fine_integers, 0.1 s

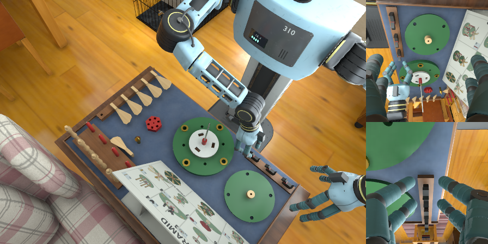R 333 156 66, 0 30 -95, -100 0 0, 30, tips 19 -23 131, 19 23 131, -19 23 131, -19 -23 131. L 414 346 252, 14 -33 -93, 99 6 12, 112, tips 19 66 131, 19 -66 131, -19 -66 131, -19 66 131. Base. Camera 727 169 884, -34 -28 -90, -68 73 3
33298,15586,6583,-20580,20545,3228,2991,1851,-2313,13149,1857,2298,13146,-1857,2269,13135,-1857,-2272,13134,41371,34559,25180,19372,20236,-2050,11170,1856,6610,13104,1857,-6607,13105,-1857,-6607,13105,-1857,6614,13101,0,0,0

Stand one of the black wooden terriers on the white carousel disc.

33484,15616,6618,-20559,20543,3225,2950,1851,-2307,13152,1857,2288,13152,-1857,2259,13141,-1857,-2263,13140,41401,34572,25158,19374,20240,-2051,11170,1856,6610,13104,1857,-6607,13105,-1857,-6607,13105,-1857,6614,13101,4,-5,0
